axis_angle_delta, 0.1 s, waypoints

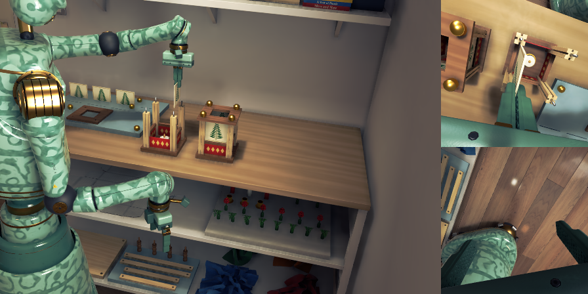R 371 -297 680, 0 0 -100, 0 -100 0, 110. L 592 98 1053, -4 -6 -100, -81 58 -1, 1. Base. Camera -17 -1366 1625, 43 77 -47, 89 -46 6

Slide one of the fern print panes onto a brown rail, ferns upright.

right position: 0.0 0.0 0.1
left position: 0.1 -0.3 -1.0; rotation: -0.16 -0.02 -0.99 2.0; gripper: 0.0
base: -0.1 0.0 0.0
